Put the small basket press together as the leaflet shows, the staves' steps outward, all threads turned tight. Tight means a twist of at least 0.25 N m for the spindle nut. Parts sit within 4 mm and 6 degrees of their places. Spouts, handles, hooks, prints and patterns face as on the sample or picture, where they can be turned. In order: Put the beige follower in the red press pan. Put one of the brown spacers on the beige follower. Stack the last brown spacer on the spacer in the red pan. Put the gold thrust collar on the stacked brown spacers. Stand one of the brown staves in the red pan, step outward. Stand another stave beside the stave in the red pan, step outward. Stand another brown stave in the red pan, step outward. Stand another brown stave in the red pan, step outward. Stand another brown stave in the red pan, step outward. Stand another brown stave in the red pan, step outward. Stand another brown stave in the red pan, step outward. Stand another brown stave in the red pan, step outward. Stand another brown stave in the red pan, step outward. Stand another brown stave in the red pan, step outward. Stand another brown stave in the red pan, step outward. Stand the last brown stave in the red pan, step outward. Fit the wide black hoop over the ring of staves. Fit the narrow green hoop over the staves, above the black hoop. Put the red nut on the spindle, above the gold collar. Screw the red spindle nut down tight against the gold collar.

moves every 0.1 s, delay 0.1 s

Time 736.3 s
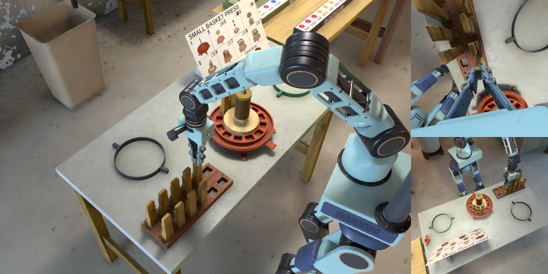C549 R492748444499600500424499565011e553624410

R513477508500505500500e515486499
R526480514499511500500e520483503
R539483522499518500500e524481505
R547485527500523500500
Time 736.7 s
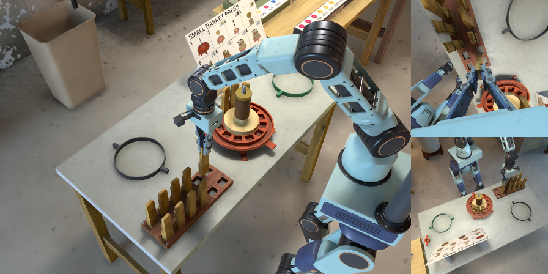C549 R502740451498600500436499577011e561617411

R551487529500526499500
R552490529500525499500
R552492530500523499500
R552492531500523499500e521489509
